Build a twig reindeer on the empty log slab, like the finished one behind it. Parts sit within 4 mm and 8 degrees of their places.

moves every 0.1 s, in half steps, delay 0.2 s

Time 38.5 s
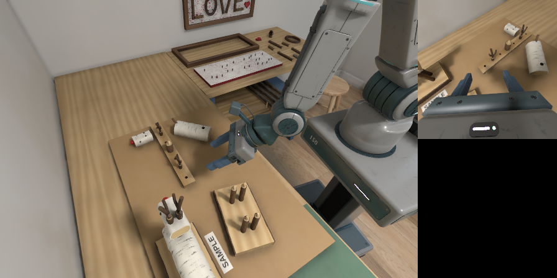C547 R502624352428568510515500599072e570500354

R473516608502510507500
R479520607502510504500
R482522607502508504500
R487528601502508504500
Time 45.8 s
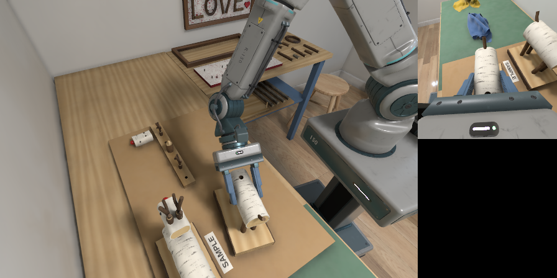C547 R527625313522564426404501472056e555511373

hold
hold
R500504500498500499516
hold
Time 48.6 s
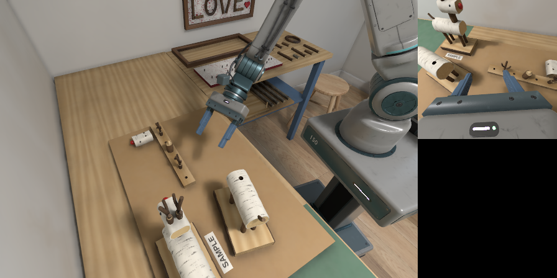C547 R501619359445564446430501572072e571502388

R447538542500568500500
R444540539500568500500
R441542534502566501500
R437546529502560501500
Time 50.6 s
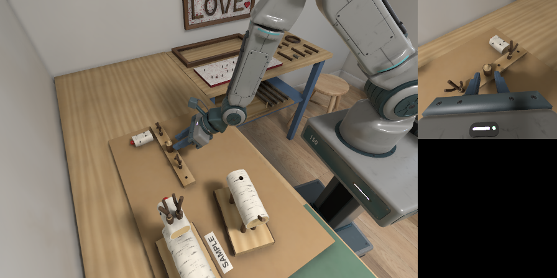C547 R475640373423564505506500600033e548518369

R471524504
R477518502
hold
hold
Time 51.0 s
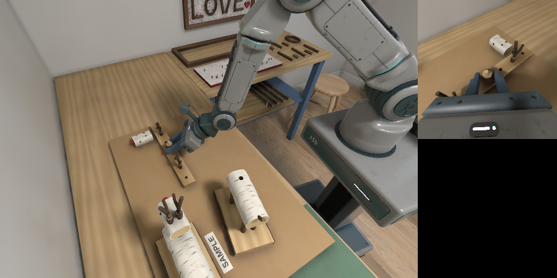C547 R469645374423564505506500600033e543524369

hold
hold
R500500500500500500467
hold
hold
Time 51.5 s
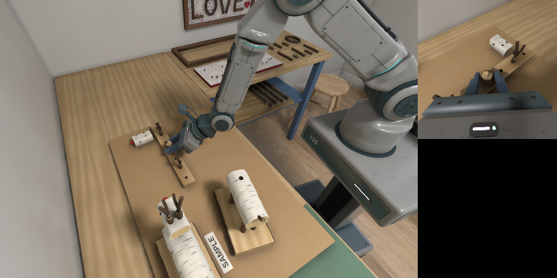C547 R468645374423564505506500600032e543524369

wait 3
R500488500
R501474498
R507458495
R516448487500502500500
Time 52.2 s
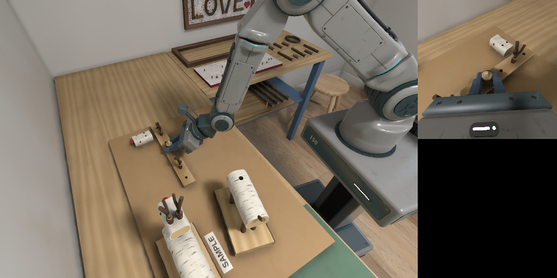C547 R468644374423564505506500600022e545522369

R533440470500506500500
R551438451500508500500
R565442440500512500500
R572444435500514500500
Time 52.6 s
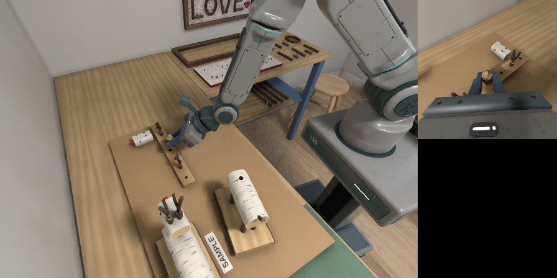C547 R473633370423564507509500600022e554512363

R573448434500516500500
R575450432500518500500
R577454432500518500500
R577454432501518498500
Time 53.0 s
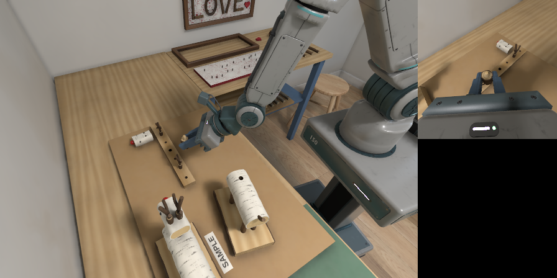C547 R487622356424564514519500598022e569501349

R577456432501516498500
R577458429500516500500
R577462432500516500500
R577468432500514500500
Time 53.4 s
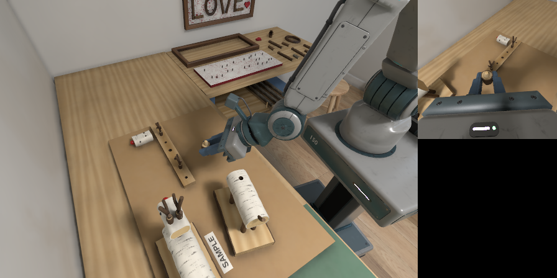C547 R503612342427564524530500595022e586494340

R568482440500510500500
R555496449500508500500
R533508470
R516514484
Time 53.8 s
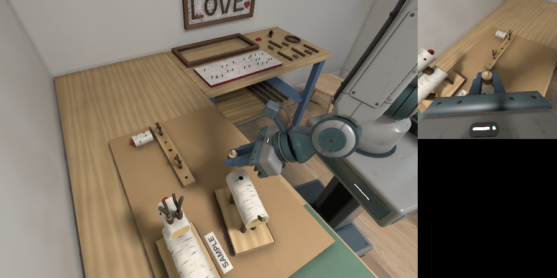C547 R519606329429564530538500592022e595492337

R504512495
hold
hold
R500500500
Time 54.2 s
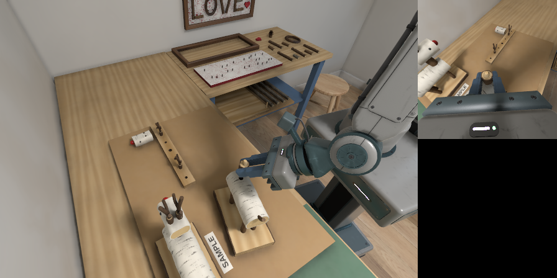C547 R522609325429564531540500592022e594493335

hold
R498504499
R498506499500498500500
R497508500
R500510500
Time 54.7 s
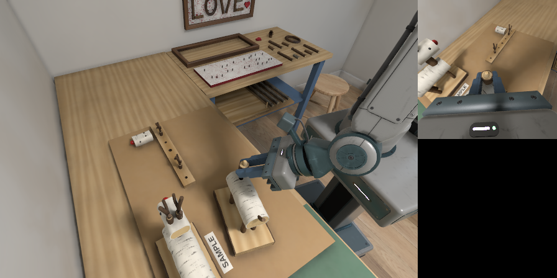C547 R522609325429564531540500592022e594493335

R500510500
R500510500
R500510500
R502512501
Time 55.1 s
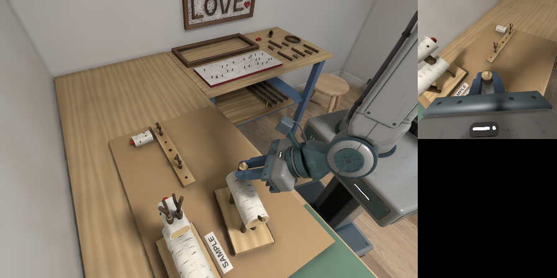C547 R521611325429564530539500592022e592494333

R500512500
R500512500
R500508500
hold
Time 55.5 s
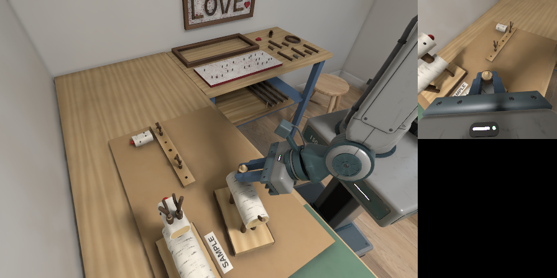C547 R521613325429564530539500592022e591495331

hold
R500502500
R500502500500500500511
hold
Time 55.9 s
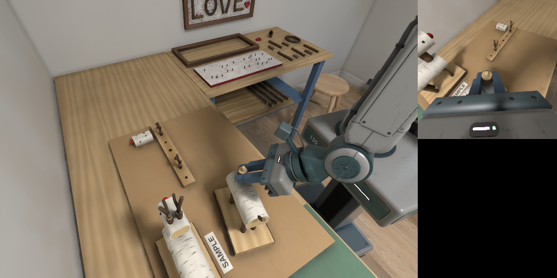C547 R522614325429564530539500592022e590496331

hold
hold
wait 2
R507484498500500500523
R514466496
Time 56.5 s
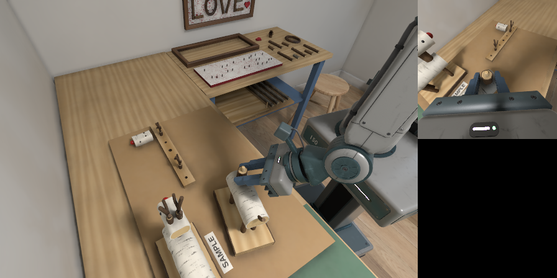C547 R522614325429564530539500592033e590496331

R519452493
R519452493
R508460499
R495472512498498499500
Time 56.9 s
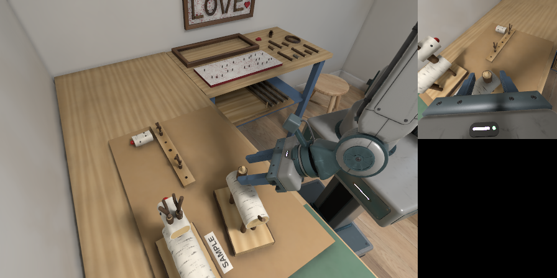C547 R525606324429564530539500592056e597491337

R470488527498494496500
R447504542496488492500
R428516555495482488500
R421524561494476485500
